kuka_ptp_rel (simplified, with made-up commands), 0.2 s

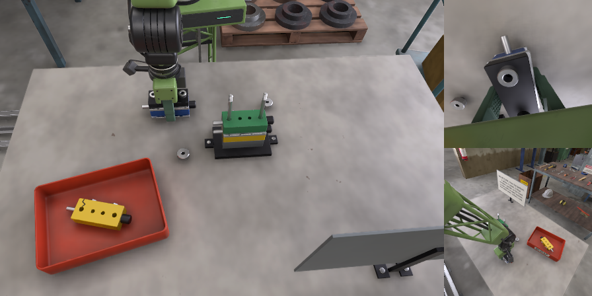R joints 10 28 123 0 29 -93, 681 -112 4, 0 0 -100, -99 12 0, 52. Torso joints 631. Base. Camera 1205 -108 638, -52 13 -85, 21 98 3

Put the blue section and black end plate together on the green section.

PTP_REL {A1 0.15, A2 0.04, A3 -0.09, A4 0.93, A5 0.17, A6 -0.98}
GRIP(11.6)
